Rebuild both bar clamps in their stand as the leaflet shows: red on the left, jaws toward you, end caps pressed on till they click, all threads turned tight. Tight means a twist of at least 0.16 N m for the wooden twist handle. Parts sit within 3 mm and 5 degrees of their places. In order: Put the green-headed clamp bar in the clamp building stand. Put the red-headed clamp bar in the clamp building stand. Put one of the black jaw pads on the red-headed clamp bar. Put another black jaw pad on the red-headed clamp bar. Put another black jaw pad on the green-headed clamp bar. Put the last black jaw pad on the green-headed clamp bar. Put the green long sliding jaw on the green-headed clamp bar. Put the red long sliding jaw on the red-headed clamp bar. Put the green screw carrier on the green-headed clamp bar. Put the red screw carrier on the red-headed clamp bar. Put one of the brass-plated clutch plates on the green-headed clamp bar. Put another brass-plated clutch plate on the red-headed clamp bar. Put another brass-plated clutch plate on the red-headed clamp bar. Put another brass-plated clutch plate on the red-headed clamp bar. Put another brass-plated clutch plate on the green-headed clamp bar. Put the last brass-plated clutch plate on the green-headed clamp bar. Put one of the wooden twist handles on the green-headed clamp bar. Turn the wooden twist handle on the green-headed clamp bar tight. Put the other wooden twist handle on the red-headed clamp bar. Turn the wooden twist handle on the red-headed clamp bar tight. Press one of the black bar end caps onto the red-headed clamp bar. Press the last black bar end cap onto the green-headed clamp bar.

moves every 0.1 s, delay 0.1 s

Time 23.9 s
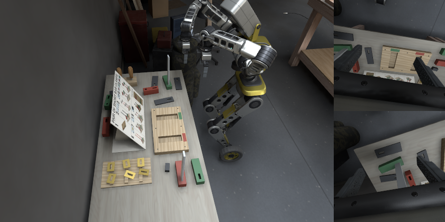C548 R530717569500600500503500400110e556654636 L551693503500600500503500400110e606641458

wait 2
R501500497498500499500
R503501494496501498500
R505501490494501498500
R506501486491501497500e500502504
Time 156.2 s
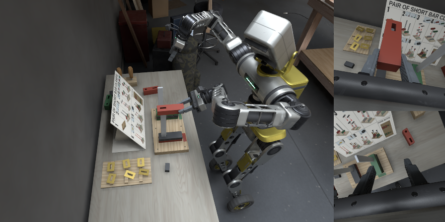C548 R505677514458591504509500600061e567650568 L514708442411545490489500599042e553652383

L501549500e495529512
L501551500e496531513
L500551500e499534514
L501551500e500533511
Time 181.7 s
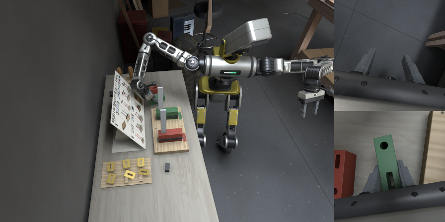C548 R483768521551582526545500411034e475682563 L678713435512591459404499472057e720687505

R499507500
hold
hold
hold
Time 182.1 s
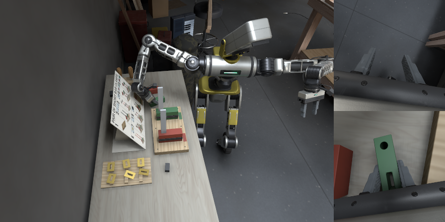C548 R483772521550582527548500412034e474683561 L678713435512591459404499472057e720687505

R500501500501500500520
hold
hold
hold
R501495500
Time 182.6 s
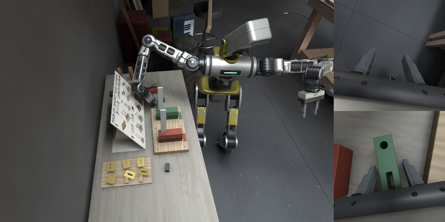C548 R483772521550582528548500412054e474683561 L678713435512591459404499472057e720687505

R501487500
R500477500
R500469500
R500469500
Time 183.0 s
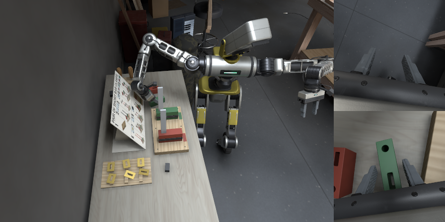C548 R483767522550582528547501412054e475681563 L678713435512591459404499472057e720687505

R500475500
R500485500
R500494500
hold
